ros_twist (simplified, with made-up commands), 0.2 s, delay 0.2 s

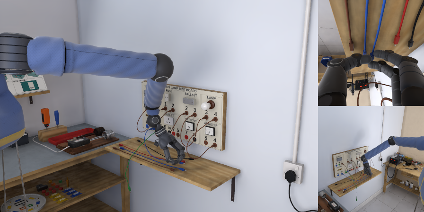R 779 -630 858, 1 -54 -84, 94 -29 19, 0, tips 0 -10 159, 15 16 162, -15 2 158. Base. Camera -832 -1059 1577, 92 31 -24, 32 -95 -1

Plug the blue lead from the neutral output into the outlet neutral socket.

twist: {linear: {x: 0.008, y: -0.001, z: -0.039}, angular: {x: 0.00, y: 0.00, z: 0.00}}
gripper: {position: 0.000}
thumb: {thumb_x: 0.000, thumb_y: 0.010, thumb_z: -0.005}
index: {index_x: 0.000, index_y: -0.010, index_z: -0.005}
middle: {middle_x: 0.000, middle_y: 0.000, middle_z: 0.000}
cmd_vel: {linear: {x: 0.000, y: 0.000}, angular: {z: 0.00}}
